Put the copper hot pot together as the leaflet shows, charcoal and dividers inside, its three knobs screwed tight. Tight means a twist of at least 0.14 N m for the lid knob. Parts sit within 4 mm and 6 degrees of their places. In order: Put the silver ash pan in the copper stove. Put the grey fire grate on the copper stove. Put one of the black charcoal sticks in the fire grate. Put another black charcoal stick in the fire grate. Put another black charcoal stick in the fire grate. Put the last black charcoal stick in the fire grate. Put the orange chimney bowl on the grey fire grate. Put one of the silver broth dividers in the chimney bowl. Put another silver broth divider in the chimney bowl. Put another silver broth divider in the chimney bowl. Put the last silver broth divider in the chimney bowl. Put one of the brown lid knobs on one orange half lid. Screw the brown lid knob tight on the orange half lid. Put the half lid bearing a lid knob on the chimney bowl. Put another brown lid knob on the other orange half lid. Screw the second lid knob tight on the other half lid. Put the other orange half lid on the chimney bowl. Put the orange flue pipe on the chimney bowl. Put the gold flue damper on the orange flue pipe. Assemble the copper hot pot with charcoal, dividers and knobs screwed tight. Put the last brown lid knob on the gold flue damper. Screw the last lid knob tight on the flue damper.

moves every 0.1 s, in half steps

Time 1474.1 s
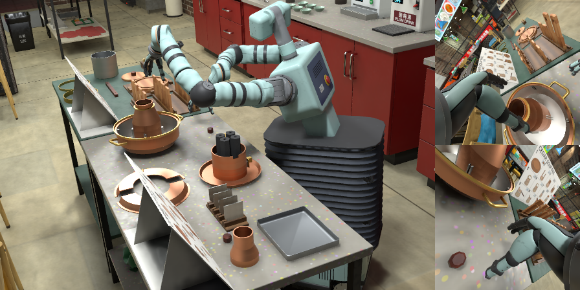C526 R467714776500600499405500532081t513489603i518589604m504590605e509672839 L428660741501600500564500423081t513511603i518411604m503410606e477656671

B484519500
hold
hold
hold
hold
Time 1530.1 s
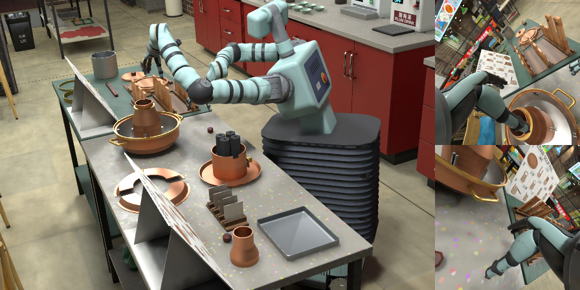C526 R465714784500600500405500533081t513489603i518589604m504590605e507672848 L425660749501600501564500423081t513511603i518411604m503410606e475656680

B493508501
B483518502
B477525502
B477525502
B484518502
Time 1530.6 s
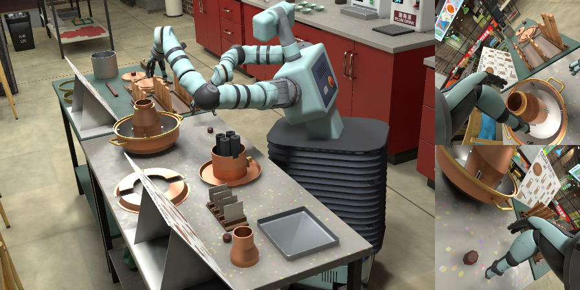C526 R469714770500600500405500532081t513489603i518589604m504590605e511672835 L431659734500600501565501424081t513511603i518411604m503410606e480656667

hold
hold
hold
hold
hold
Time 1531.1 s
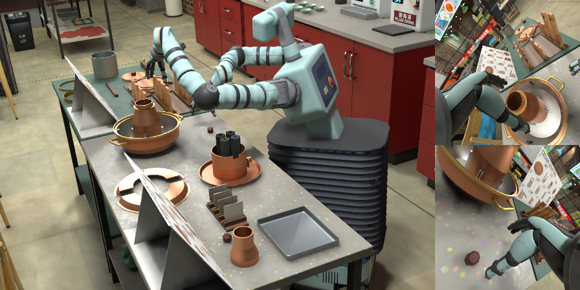C526 R469714769500600500405500532081t513489603i518589604m504590605e512672833 L430660734501600500565500424081t513511603i518411604m503410606e480656665

hold
L502498503
hold
hold
hold
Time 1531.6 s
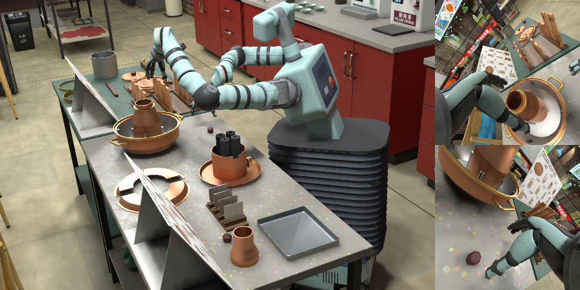C526 R469714769500600500405500532081t513489603i518589604m504590605e512672833 L430660733501600500565500424081t513511603i518411604m503410606e480656665

hold
hold
hold
B505495500
B516486499
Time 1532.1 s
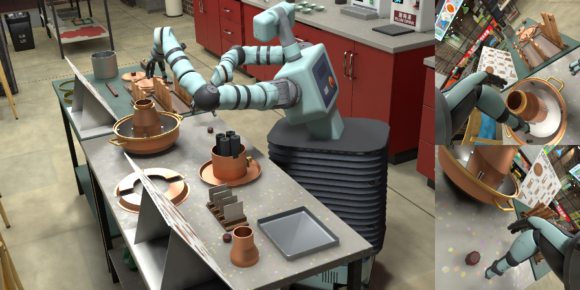C526 R469714770500600501405500532081t513489603i518589604m504590605e511672834 L430660734500600501565501424081t513511603i518411604m503410606e480656666

B524478499
B526475498
B521480498
B510491500
hold
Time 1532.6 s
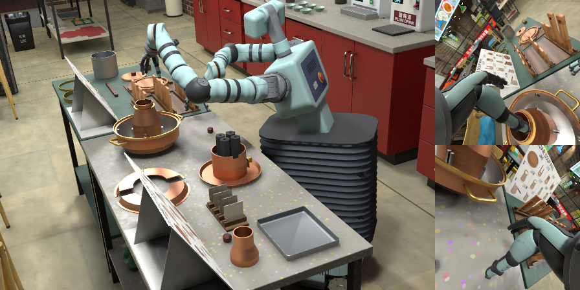C526 R463715785500600499405501532081t513489603i518589604m504590605e506672848 L423660750501600500564499424081t513511603i518411604m503410606e473656679

hold
hold
hold
hold
hold
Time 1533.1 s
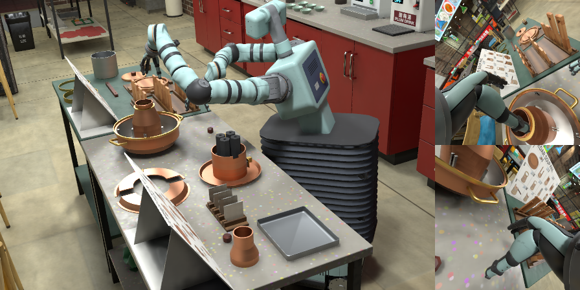C526 R463715784500600500405500532081t513489603i518589604m504590605e506672848 L424660749501600500564500424081t513511603i518411604m503410606e473656680

hold
hold
hold
hold
hold
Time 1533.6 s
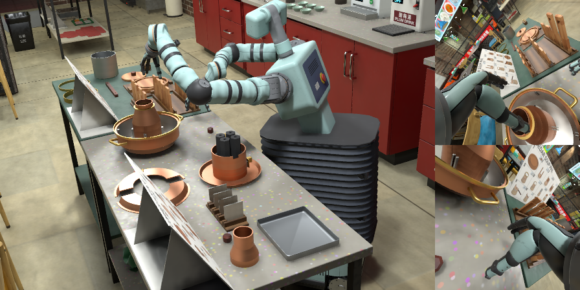C526 R463714783500600500405500532081t513489603i518589604m504590605e506672848 L424660748501600500564500424081t513511603i518411604m503410606e473656679

hold
hold
hold
hold
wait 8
B495505500
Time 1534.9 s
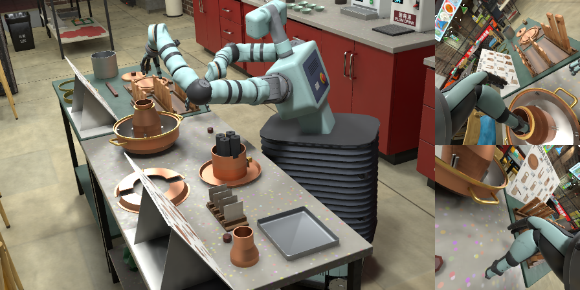C526 R463714783500600500405500532081t513489603i518589604m504590605e506672848 L424660748501600501564500424081t513511603i518411604m503410606e473656679

B486515499
B478524498
B476526499
B481520500
B491509500
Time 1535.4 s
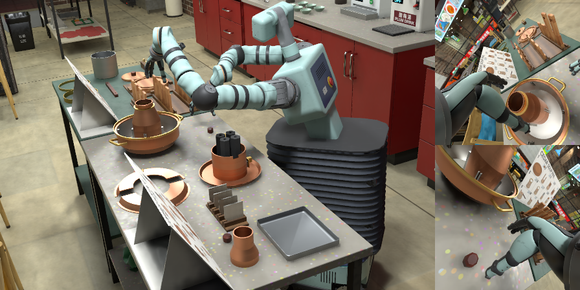C526 R469713768500600501405499532081t513489603i518589604m504590605e511672834 L430659732500600501564501423081t513511603i518411604m503410606e478656666

hold
hold
hold
hold
hold
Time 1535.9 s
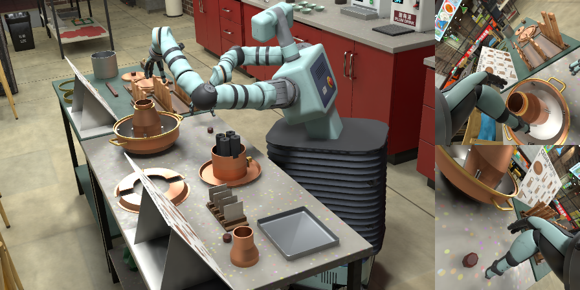C526 R468714769500600500405500533081t513489603i518589604m504590605e511672834 L429660734501600501564500423081t513511603i518411604m503410606e479656665

hold
hold
hold
hold
hold
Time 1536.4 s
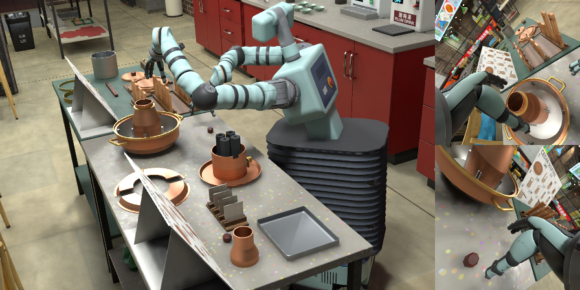C526 R468714769500600500405500533081t513489603i518589604m504590605e511672834 L429660734501600500564500423081t513511603i518411604m503410606e478656666

hold
hold
B502497500
B510489501
B520479501
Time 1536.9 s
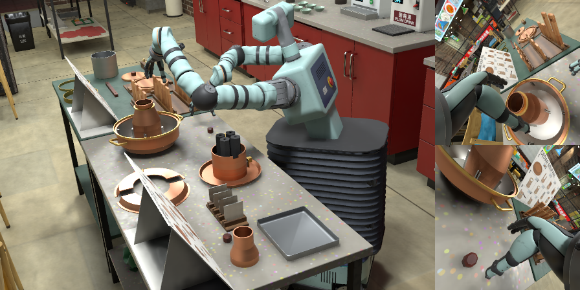C526 R468714771500600500405500532081t513489603i518589604m504590605e510672837 L429660735500600501564501423081t513511603i518411604m503410606e478656668

B524474501
B521477501
B512487501
hold
hold
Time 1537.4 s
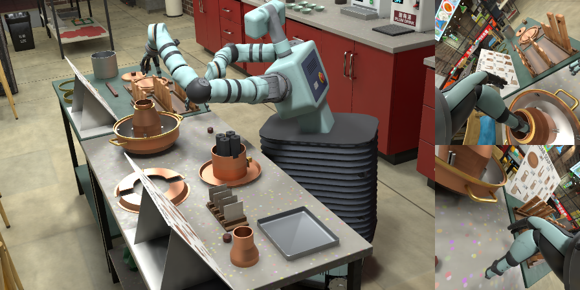C526 R463714784500600499405500532081t513489603i518589604m504590605e506672848 L424660749501600500565500424081t513511603i518411604m503410606e474656679

hold
hold
hold
hold
hold
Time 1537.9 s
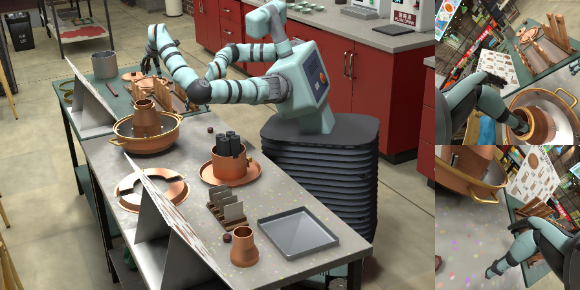C526 R463714783500600500405500532081t513489603i518589604m504590605e506672848 L424660748501600500565500424081t513511603i518411604m503410606e474656679

hold
hold
hold
hold
hold
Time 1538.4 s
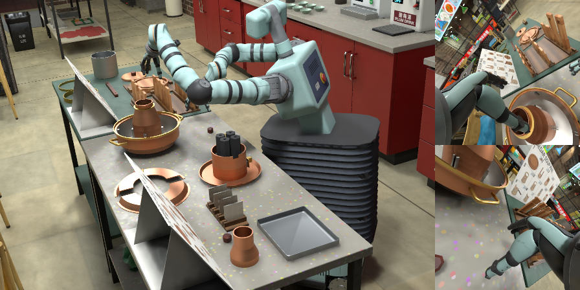C526 R463714783500600500405500532081t513489603i518589604m504590605e506672848 L424660748501600500565500424081t513511603i518411604m503410606e474656679

hold
hold
hold
hold
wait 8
B494506500
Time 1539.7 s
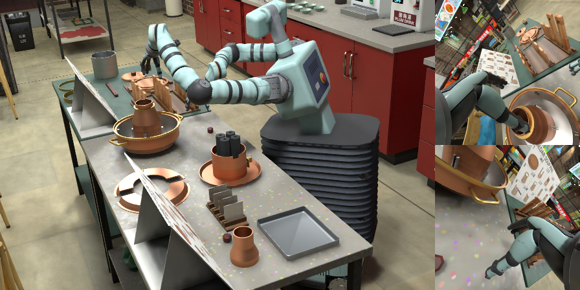C526 R463714783500600500405500532081t513489603i518589604m504590605e506672848 L424660748501600501565500424081t513511603i518411604m503410606e474656679

B484517500
B477525500
B476526500
B481519500
hold
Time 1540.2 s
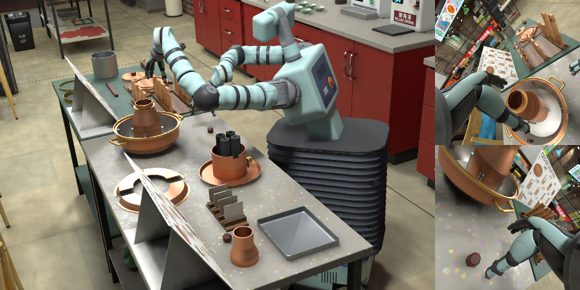C526 R469714767500600501405499532081t513489603i518589604m504590605e511672833 L431660731500600502565501424081t513511603i518411604m503410606e479656665

hold
hold
hold
hold
hold
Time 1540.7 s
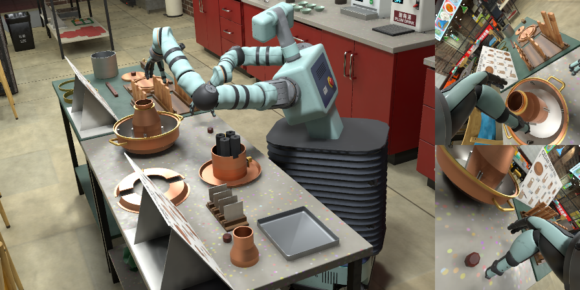C526 R469714768500600500405500532081t513489603i518589604m504590605e511672833 L430660733501600501565500424081t513511603i518411604m503410606e480656665

hold
hold
hold
hold
hold
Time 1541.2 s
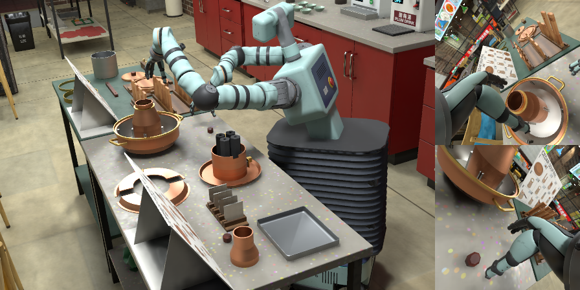C526 R469714769500600500405500532081t513489603i518589604m504590605e512672833 L430660733501600500565500424081t513511603i518411604m503410606e479656665

hold
hold
B503497500
B511488499
B519478499
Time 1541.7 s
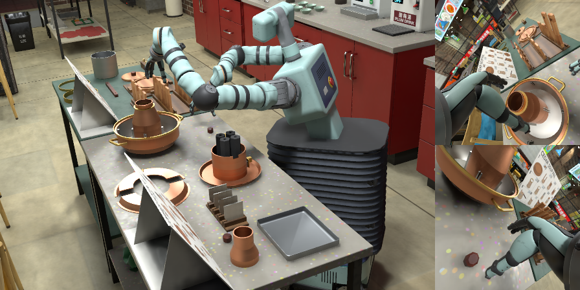C526 R468714770500600501405500532081t513489603i518589604m504590605e511672836 L429660735500600501564501424081t513511603i518411604m503410606e478656668

B523474498
B520478498
B510488499
hold
hold
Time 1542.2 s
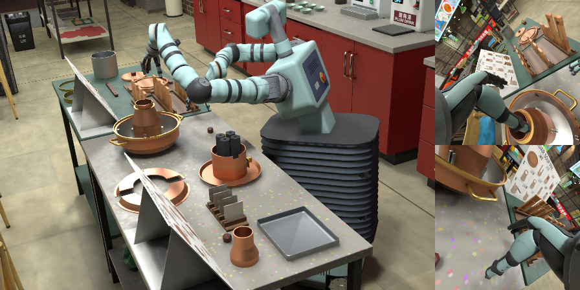C526 R464714784500600499405500533081t513489603i518589604m504590605e507672848 L425660749501600500564500423081t513511603i518411604m503410606e475656679

hold
hold
hold
hold
hold
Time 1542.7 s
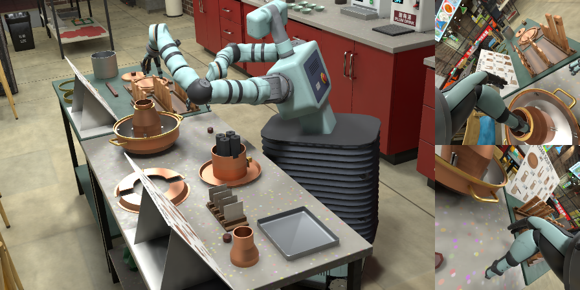C526 R464714784500600500406500533081t513489603i518589604m504590605e507672848 L425660749501600500564500423081t513511603i518411604m503410606e474656680

hold
hold
hold
hold
hold
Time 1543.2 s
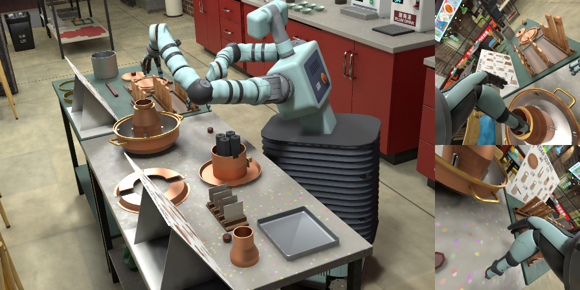C526 R464714783500600500405500533081t513489603i518589604m504590605e507672848 L425660748501600500564500423081t513511603i518411604m503410606e474656679

hold
hold
hold
hold
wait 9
B496504500
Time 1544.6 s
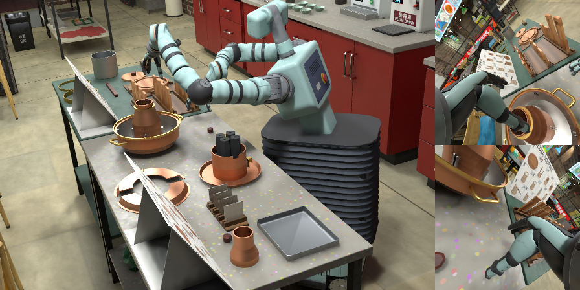C526 R464714783500600500405500533081t513489603i518589604m504590605e507672848 L425660748501600500564500423081t513511603i518411604m503410606e474656679

B488513501
B479522502
B477525502
B482519502
B491509501
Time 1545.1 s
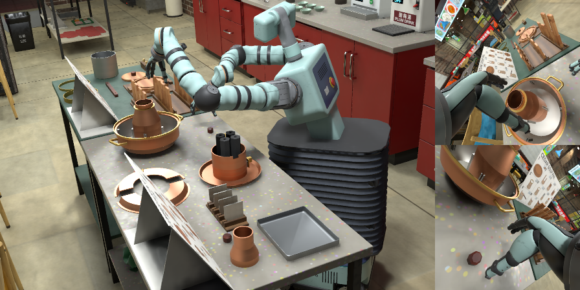C526 R470714767500600501405499532081t513489603i518589604m504590605e512672834 L431660731500600502565501424081t513511603i518411604m503410606e480656666

hold
hold
hold
hold
hold
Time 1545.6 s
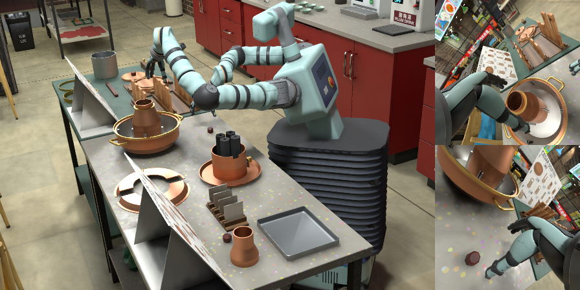C526 R469714769500600500405500532081t513489603i518589604m504590605e512672834 L430660734501600501565500424081t513511603i518411604m503410606e480656665

hold
hold
hold
hold
hold
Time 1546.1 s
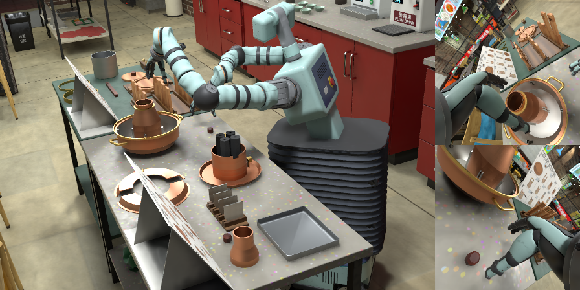C526 R469714769500600500405500532081t513489603i518589604m504590605e512672834 L430660734501600500565500424081t513511603i518411604m503410606e480656665

hold
hold
B504496500
B514486500
B522478500
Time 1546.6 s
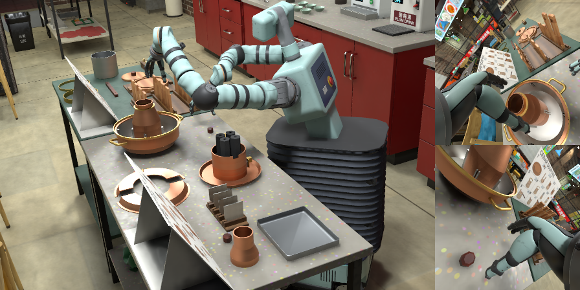C526 R468714773500600501405500532081t513489603i518589604m504590605e510672837 L429660737500600501565501424081t513511603i518411604m503410606e478656669

B524476500
B519482500
B509492501
hold
hold
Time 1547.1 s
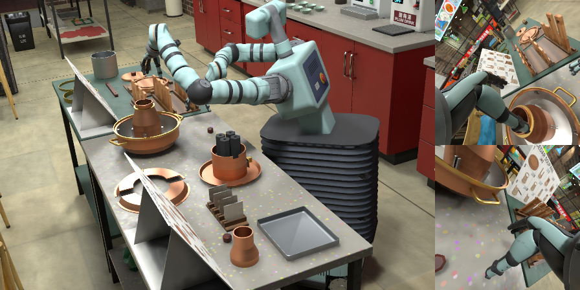C526 R464714781500600500405500532081t513489603i518589604m504590605e506672847 L425660746500600501565500424081t513511603i518411604m503410606e475656678

hold
hold
hold
hold
hold
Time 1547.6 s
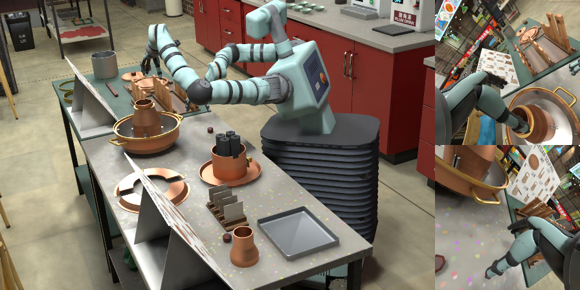C526 R464714782500600500405500532081t513489603i518589604m504590605e506672847 L424660747501600500565500424081t513511603i518411604m503410606e474656678

hold
hold
hold
hold
hold
